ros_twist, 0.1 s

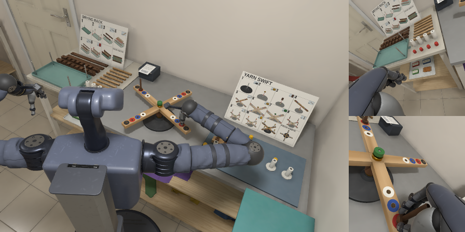R 429 -308 135, 2 5 -100, 100 -10 2, 13, tips 15 31 125, 24 58 126, 6 60 125, -10 43 56, -22 42 51. L 380 372 242, 0 0 -100, -100 0 0, 96, tips 15 12 123, 21 -106 124, 4 -106 125, -13 -107 122, -28 -104 102. Base. Camera -444 -218 1009, 72 -4 -69, 1 -100 7

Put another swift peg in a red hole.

right_twist: {linear: {x: -0.001, y: 0.000, z: -0.022}, angular: {x: 0.00, y: 0.00, z: 0.00}}
right_gripper: {position: 0.000}
right_thumb: {thumb_x: 0.000, thumb_y: 0.000, thumb_z: 0.000}
right_index: {index_x: 0.000, index_y: 0.000, index_z: 0.000}
right_middle: {middle_x: 0.000, middle_y: 0.000, middle_z: 0.000}
right_ring: {ring_x: 0.000, ring_y: 0.000, ring_z: 0.000}
right_little: {little_x: 0.000, little_y: 0.000, little_z: 0.000}
left_twist: {linear: {x: 0.000, y: 0.000, z: 0.000}, angular: {x: 0.00, y: 0.00, z: 0.00}}
left_gripper: {position: 0.096}
left_thumb: {thumb_x: 0.000, thumb_y: 0.000, thumb_z: 0.000}
left_index: {index_x: 0.000, index_y: 0.000, index_z: 0.000}
left_middle: {middle_x: 0.000, middle_y: 0.000, middle_z: 0.000}
left_ring: {ring_x: 0.000, ring_y: 0.000, ring_z: 0.000}
left_little: {little_x: 0.000, little_y: 0.000, little_z: 0.000}
cmd_vel: {linear: {x: 0.000, y: 0.000}, angular: {z: 0.00}}
